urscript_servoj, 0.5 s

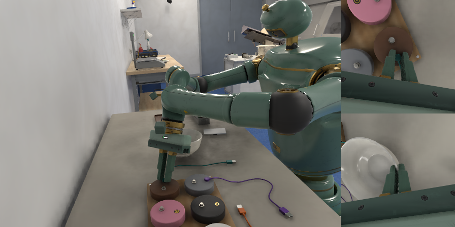R joints 89 14 -64 88 -141 105 22, 576 29 69, 18 37 -91, 25 -91 -32, 4. L joints 108 39 -95 89 -148 114 64, 629 277 48, 25 32 -91, 78 -63 -1, 13. Torso joints 208. Camera 641 867 419, -7 -95 -31, -99 10 -8
servoj([1.5558, 0.2395, -1.1247, 1.5438, -2.4662, 1.8267, 0.3886]) # right
rq_move(246) # right
servoj([1.8879, 0.6722, -1.6559, 1.5580, -2.5825, 1.9828, 1.1169]) # left
rq_move(225) # left
set_torso([0.208])

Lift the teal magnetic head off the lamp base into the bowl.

servoj([1.5504, 0.2632, -1.1182, 1.5635, -2.4584, 1.8271, 0.3851]) # right
rq_move(255) # right
servoj([1.8949, 0.6708, -1.6567, 1.5577, -2.5805, 1.9887, 1.1131]) # left
rq_move(255) # left
